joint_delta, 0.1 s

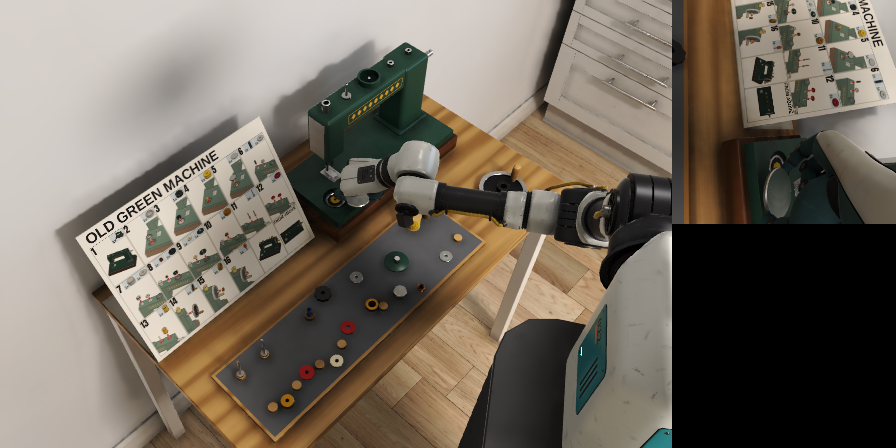R joints -3 39 87 24 -41 -15, 441 -524 94, 10 -40 -91, 98 21 2, 32, tips 16 15 124, 16 79 125, 6 45 64, -10 42 58, -22 41 52. Torso joints 427. Base. Camera 261 391 1222, 15 -59 -80, -97 -24 0

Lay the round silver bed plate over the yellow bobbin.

R600474400590503321485t500507499i500493499m500500500r500499501l500500500 B500500500
